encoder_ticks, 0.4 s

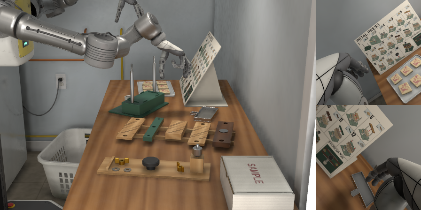R joints 70 28 -68 96 39 -84 65, 711 4 168, 2 -14 -99, 98 20 -1, 80, tips 11 3 134, 26 99 136, 7 99 135, -11 43 71. L joints 0 82 22 127 76 -82 35, 503 501 322, 0 0 -100, -100 0 0, 104, tips 9 10 133, 25 -112 135, 7 -113 135, -11 -113 131. Torso joints 731. Base. Camera 644 -1862 639, 0 95 -31, 100 0 0
2845,2370,1277,3137,2487,1093,2789,80,11,3,134,26,99,136,7,99,135,-11,43,71,2049,2984,2297,3497,2908,1118,2441,104,9,10,133,25,-112,135,7,-113,135,-11,-113,131,731,0,0,2048

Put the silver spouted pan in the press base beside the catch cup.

2846,2282,1283,2830,2454,1171,2905,80,10,3,134,26,98,136,7,99,135,-11,43,71,2048,2983,2298,3497,2908,1118,2440,104,9,10,133,25,-112,135,7,-113,135,-11,-113,131,731,0,0,2048
